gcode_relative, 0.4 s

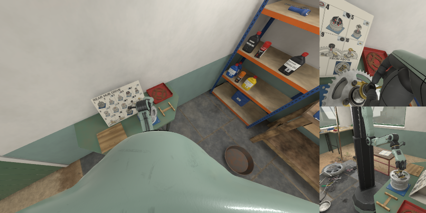R 579 73 203, 0 1 -100, 98 -19 0, 7, tips 23 37 128, 24 73 131, 8 54 76, -13 51 68. Base. Head -3 58. Camera 98 -4 992, 53 -3 -85, -5 -100 0

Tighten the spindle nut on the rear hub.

G91 G1 X-1.3 Y0.1 Z-0.1 A0.0 B0.4 C-29.5 S0.0
